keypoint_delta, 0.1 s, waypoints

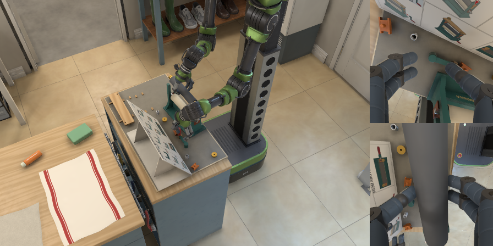R -39 1458 1360, -3 100 5, 82 0 58, 37, tips 0 -27 144, 12 27 146, -12 27 147. L -44 1544 1134, -4 100 -7, -74 1 67, 38, tips 0 28 146, 12 -27 147, -12 -27 147. Base. Camera 2571, -2 79 62, 100 2 0

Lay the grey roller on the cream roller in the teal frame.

R502524497512500510488500494t500529489i500476491m500474491 L499499500498501502504501496t500500500i500500500m500500500 B500500500
